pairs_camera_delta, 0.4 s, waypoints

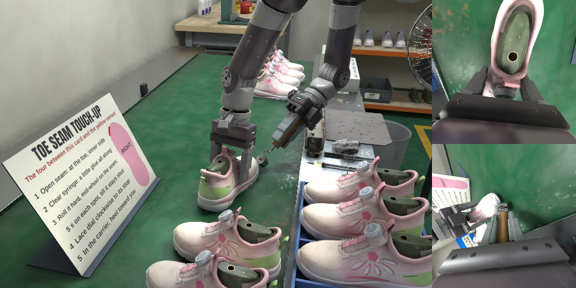R 170 -11 997, -64 77 -2, 57 50 65, 22. L 32 65 904, -9 95 32, -87 -23 44, 68. Base. Camera 512, 0 -89 -46

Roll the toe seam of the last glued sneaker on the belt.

R: position x=-15 y=+7 z=-4 rotation rx=+0.0 ry=-0.6 rz=-0.3 grip=-9 | L: position x=+1 y=+9 z=+6 rotation rx=+0.1 ry=+1.2 rz=+1.1 grip=-10 | base forward=+0 left=+0 turn_left=-0.1
